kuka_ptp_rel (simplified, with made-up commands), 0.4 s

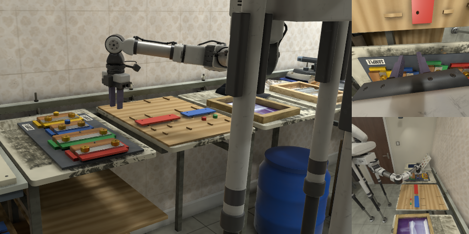R joints 32 79 -83 87 79 -96 134, 800 114 94, 1 0 -100, -98 -18 -1, 33. Torso joints 664. Base. Camera -467 753 478, 78 -56 -29, -58 -82 3

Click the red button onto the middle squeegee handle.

PTP_REL {A1 14.38, A2 -0.99, A3 -0.89, A4 9.89, A5 -0.23, A6 -0.52, A7 -7.56}
